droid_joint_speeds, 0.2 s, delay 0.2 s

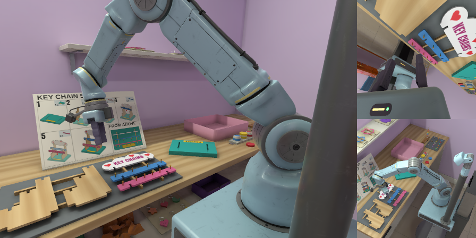R joints -41 41 -20 93 -3 79 112, 490 249 938, -30 -4 -95, 82 -52 -23, 47. Torso joints 508. Base. Camera -99 437 1151, 74 -62 -24, -64 -77 3

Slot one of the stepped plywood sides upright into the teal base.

[0.04, 0.62, -0.34, -0.64, 0.22, 0.60, 1.11, 0.35, 0.000, 0.000, 0.000, 0.00]
